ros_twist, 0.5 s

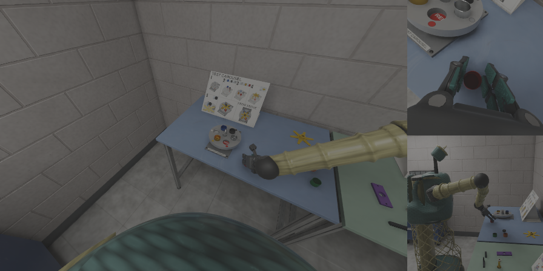R 617 -54 843, 65 20 -73, 29 -96 0, 37. Camera 126 27 1465, 66 24 -71, 34 -94 0

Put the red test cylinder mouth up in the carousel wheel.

twist: {linear: {x: 0.046, y: 0.085, z: 0.091}, angular: {x: -0.03, y: 0.05, z: 0.22}}
gripper: {position: 0.026}
